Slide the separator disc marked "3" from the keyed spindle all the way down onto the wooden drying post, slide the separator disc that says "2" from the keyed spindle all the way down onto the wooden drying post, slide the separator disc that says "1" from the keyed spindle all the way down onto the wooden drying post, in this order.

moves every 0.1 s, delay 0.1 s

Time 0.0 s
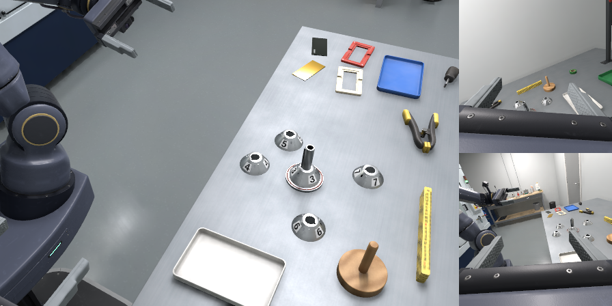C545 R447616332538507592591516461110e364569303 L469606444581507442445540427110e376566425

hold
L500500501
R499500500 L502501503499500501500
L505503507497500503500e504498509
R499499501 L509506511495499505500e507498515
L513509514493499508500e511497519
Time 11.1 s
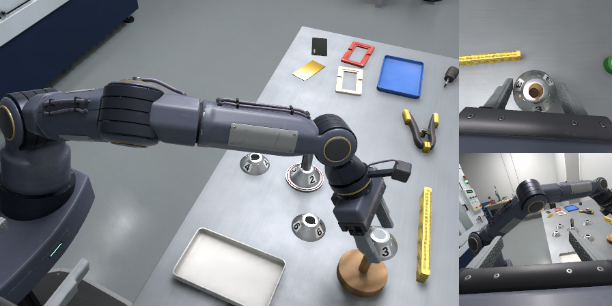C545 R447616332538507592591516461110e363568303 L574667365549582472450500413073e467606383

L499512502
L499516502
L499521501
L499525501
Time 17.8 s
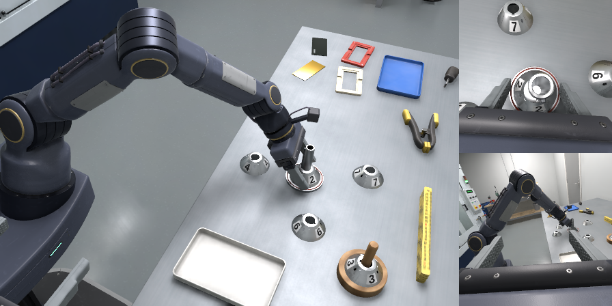C545 R447616332538507592591516461110e363568303 L553694431554583483469500405080e471594412

L499499500500500500497
hold
L500499500500500500497
hold
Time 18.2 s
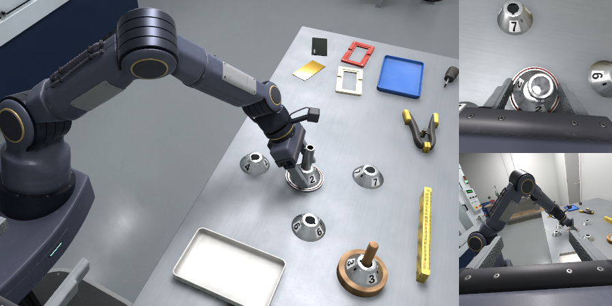C545 R447616332538507592591516461110e363568303 L553694431553583483469500405074e471594412

hold
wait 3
L499495501
L499489501
L499481500
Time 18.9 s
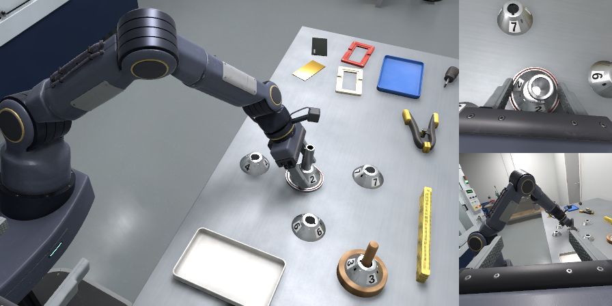C545 R447616332538507592591516461110e364568303 L553693431553583483469500405074e471594412

L499475500
L499474500
L499477500
L499486500
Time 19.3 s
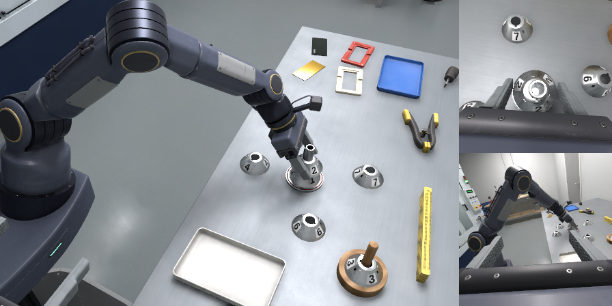C545 R447616332538507592591516461110e363568303 L553685431554583483469500405074e467589411

hold
hold
hold
L499490500
L499479500
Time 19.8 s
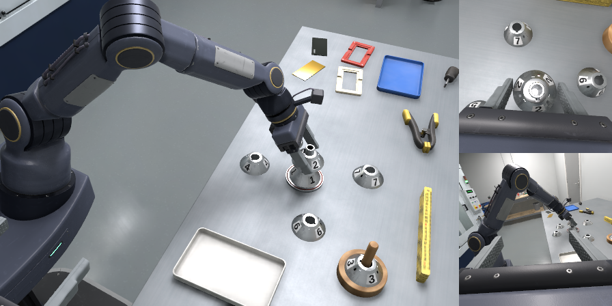C545 R447616332538507592591516461110e364568303 L553681431553583483469500405074e466588410

L500462499e487489492
L501453495e484488489
L505453481500502500500e485491486
L510463466500504500500e490497482
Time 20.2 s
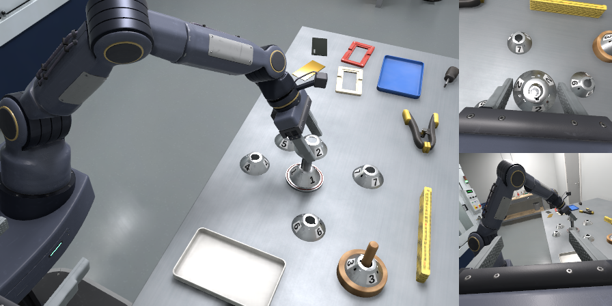C545 R447616332538507592591516461110e364568303 L554668431554583483469500405074e461584408

L514479453500505500500
L517492446500505500500
L517499442500505500500
L517500442500505500500
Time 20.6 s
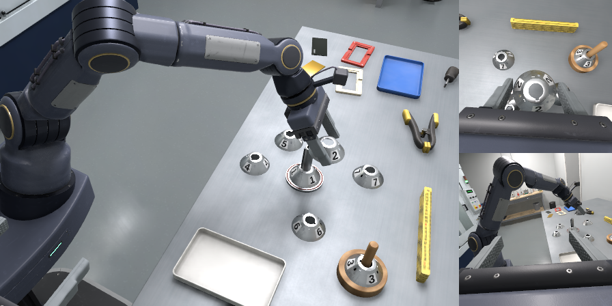C545 R447616332538507592591516461110e364568303 L559658413552583480464500407074e458585400

L517499444500505499500
L517501444500505499500
L517505443499505499500
L516509447499505500500
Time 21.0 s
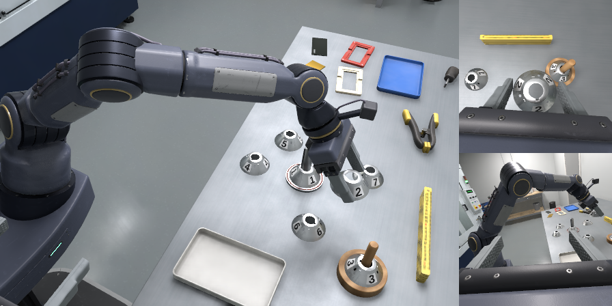C545 R447616332538507592591516461110e364568303 L566659390551583476457500410074e461592391

L514513455500504500500e513529485
L511514463500504500500e512528487
L507512474
L504508486499502499500
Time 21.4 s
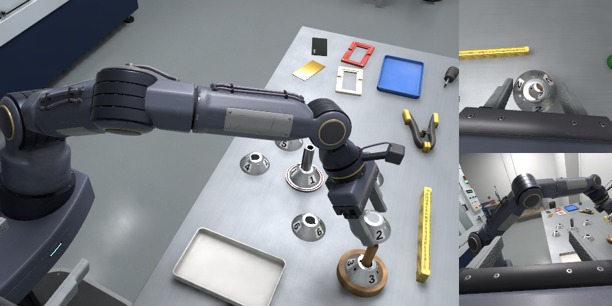C545 R447616332539507592591516461110e363568303 L572664370549583473452500412074e466603385

L502504494
L500501498
hold
hold
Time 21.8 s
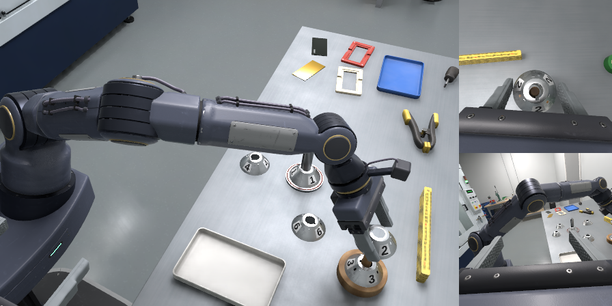C545 R447616332538507592591516461110e363568303 L574667366549583472450500413074e467606384

L499503501
L500507501
L500512501
L500515501
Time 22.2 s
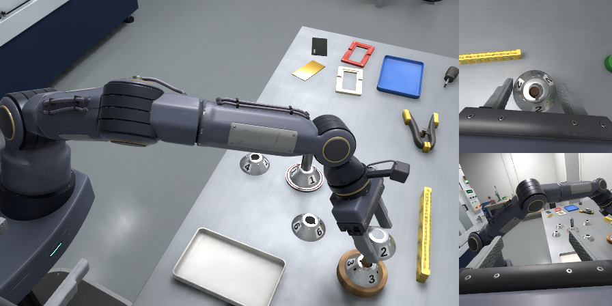C545 R447616332538507592591516461110e363568303 L573668366549583472450500413074e467606384

L499520501
L499524501
L499529501
L499531501
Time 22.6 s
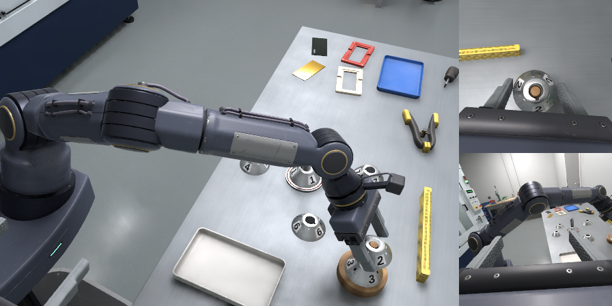C545 R447616332538507592591516461110e363568303 L574676366549583472450500413074e469609383

L499528501
L499522501
L499516501
L499510500
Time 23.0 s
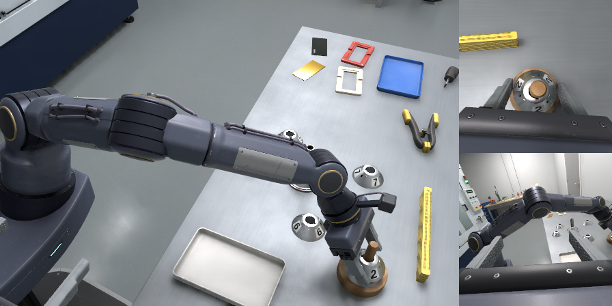C545 R447616332538507592591516461110e363568303 L574688366549583472450500413074e471614383

L499505500
hold
hold
hold
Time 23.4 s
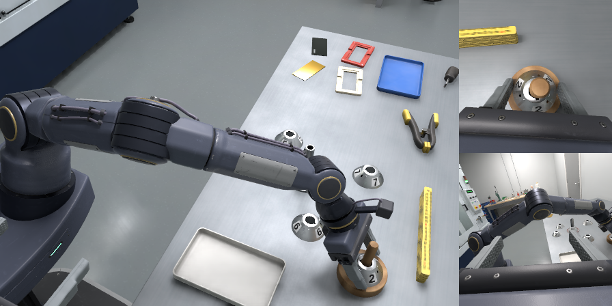C545 R447616332538507592591516461110e363568303 L574691366549583472450500413074e471615383

L499499501500500500509
hold
hold
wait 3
L499490500
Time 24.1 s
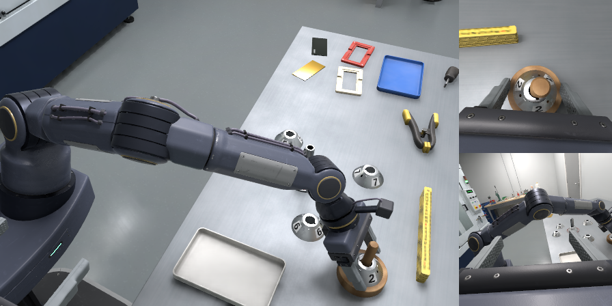C545 R447616332538507592591516461110e363568303 L574691366549583472450500413083e471615383

L499480500
L499465500e494490498
L499454501
L498446505500499500500
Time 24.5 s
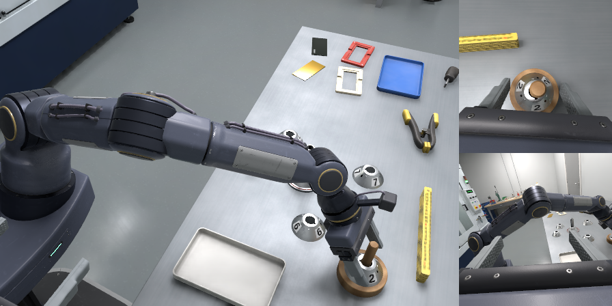C545 R447616332538507592591516461110e363568303 L574684366549583472450500413083e470612383

L496447511500498500500
L491458526500496500500
L487470539500496500500
L483484551500495500500
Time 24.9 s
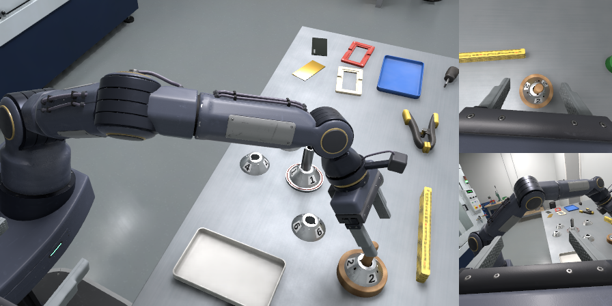C545 R447616332538507592591516461110e363568303 L572664371550582473453500412083e465602385

L482494553500496500500e490478514
L481500555500495500500
L482501554500495500500
L481503554500495501500
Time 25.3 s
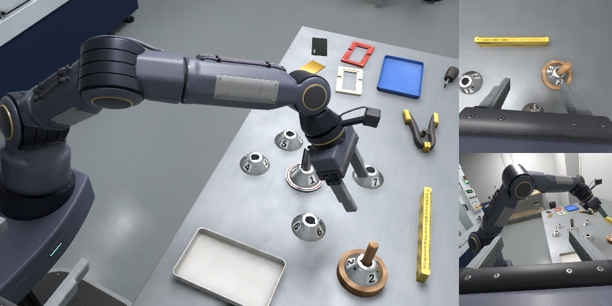C545 R447616332538507592591516461110e363569303 L566660392552582476459500409083e461592391

L481505554501496501500
L482508555501496500500
L483510551500496500500
L485510543500496500500
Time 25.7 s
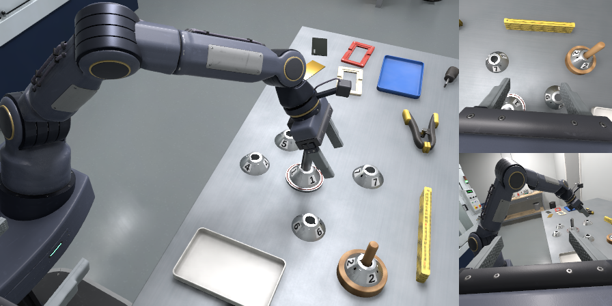C545 R447616332538507592591516461110e363569303 L558662414553583480464500407083e459585401

L487510536500496500500e503498513
L491508525
L494506517
L496502509
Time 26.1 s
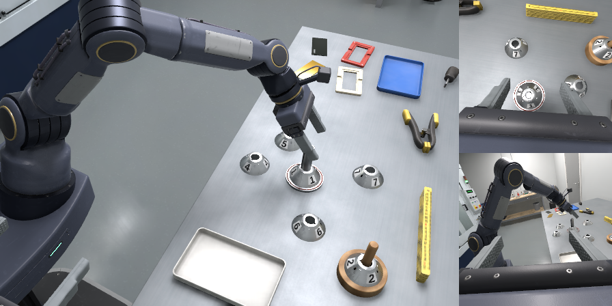C545 R447616332538507592591516461110e364568303 L554666429554582482469500405083e460583408

hold
hold
hold
hold
L499506500
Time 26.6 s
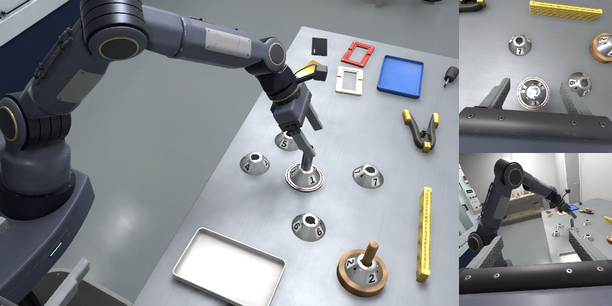C545 R447616332538507592591516461110e364568303 L553667432554582482469500405083e460583409

L499514500500499500500
L499526500
L500532500500500500500
L500534500
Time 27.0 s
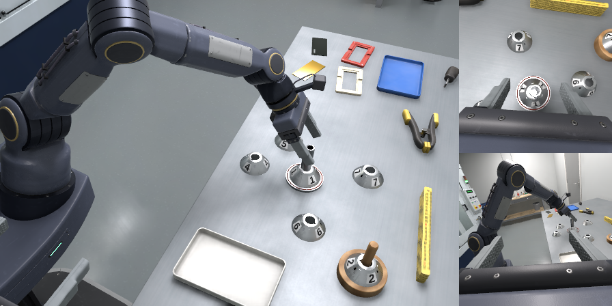C545 R447616332538507592591516461110e364568303 L553675431554583483470500405083e462585409

L499532500
L499528500
L499524500
L499519500e509512499
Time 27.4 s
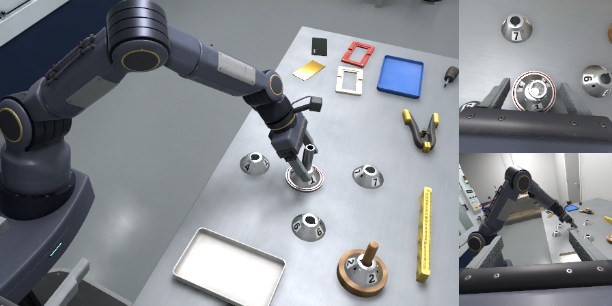C545 R447616332538507592591516461110e363568303 L553688431554583483469500405083e468590411

L499516500e508510499
L499511500
L499506501
hold
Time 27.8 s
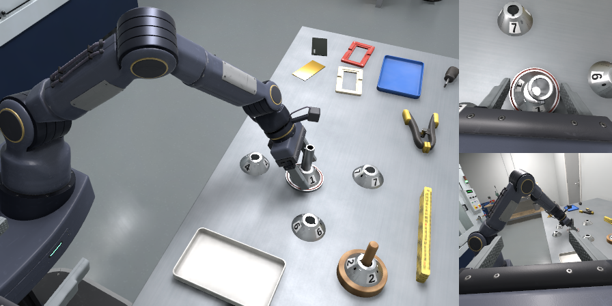C545 R447616332538507592591516461110e363568303 L553694431554583483469500405083e471593412

L499500500
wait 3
L499499500500500500497
hold
L498499500
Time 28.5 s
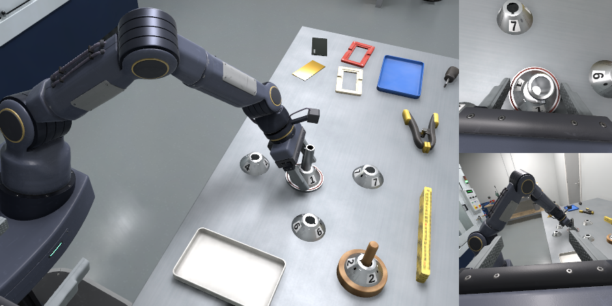C545 R447616332538507592591516461110e363568303 L553694431554583483469500405083e471594412

hold
L499499501500500500497
hold
L499500501500500500497
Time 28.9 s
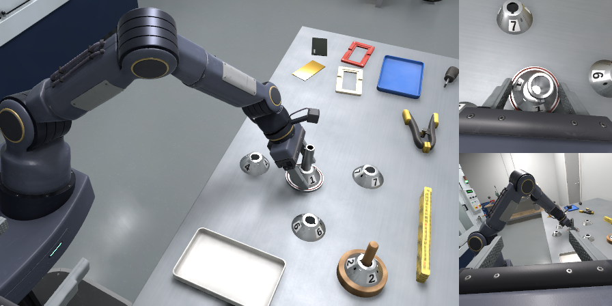C545 R447616332538507592591516461110e363568303 L553694432553583483469500405077e471594412

hold
L499499500500500500497
hold
hold
hold
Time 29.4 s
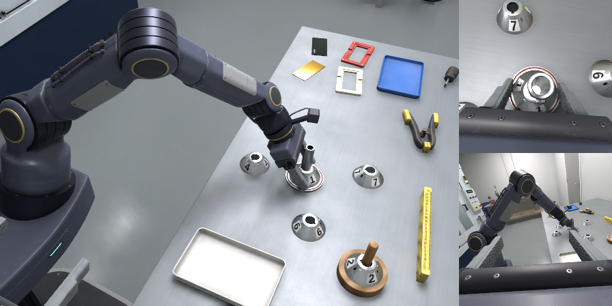C545 R447616332538507592591516461110e363568303 L553694431553583483469500405074e471594412

L499495500
L499489500
L499481500
L499475500
L499473500
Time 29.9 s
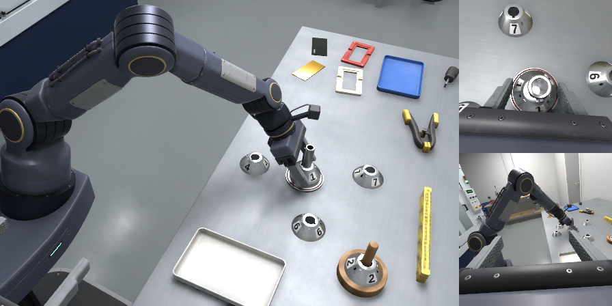C545 R447616332538507592591516461110e363568303 L553691431553583483469500405074e469592412

L499477500
L499485500
hold
hold
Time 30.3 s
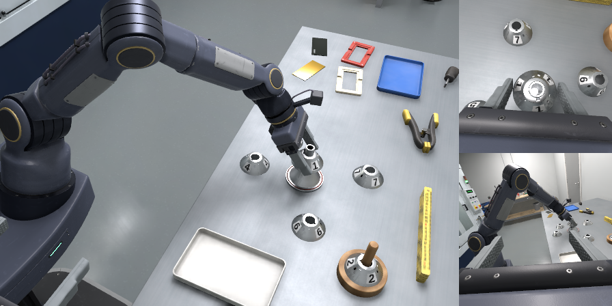C545 R447616332538507592591516461110e363568303 L553682431553583483469500405074e466588411

hold
L499490500
L499479500
L500462499e487489492
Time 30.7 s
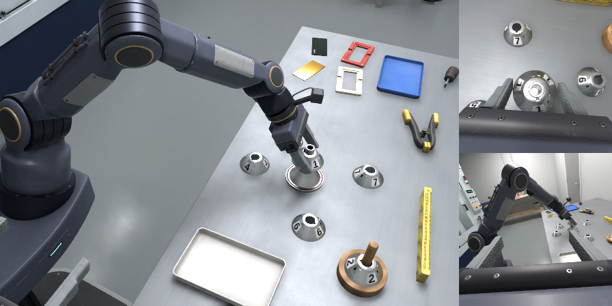C545 R447616332538507592591516461110e364568303 L553680431553583483469500405074e465588411

L501453495e484488490
L505453482500502500500e485491486
L510461467500503500500
L514478454500504500500
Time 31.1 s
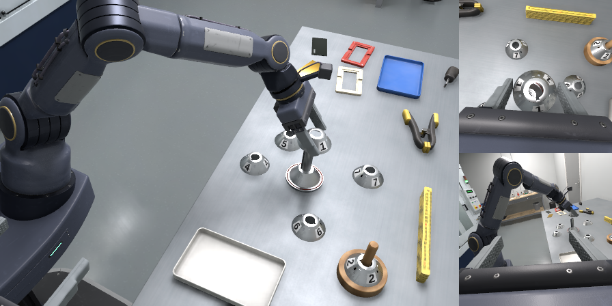C545 R447616332538507592591516461110e363569303 L555662427553583482468500405074e459583407

L517491446500505500500
L517499443500505500500
L517500444500505499500
L517500443500505499500
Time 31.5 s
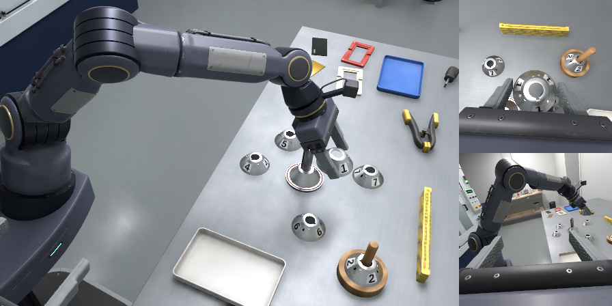C545 R447616332538507592591516461110e363569303 L562659405551583479462500408074e459586398

L517501443500505500500
L517505444500505500500
L516509447499505499500
L514513455499505499500
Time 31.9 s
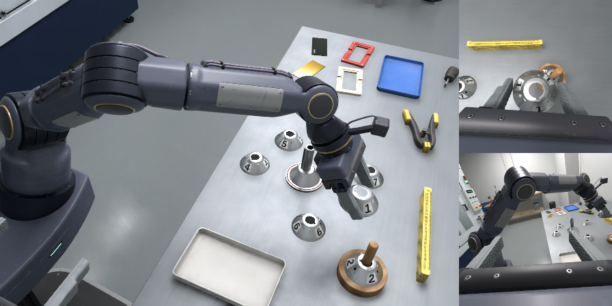C545 R447616332538507592591516461110e363568303 L569660381550583475455500411074e462595389

L511514463e512527487
L507512475500503500500
L504508485
L502504495
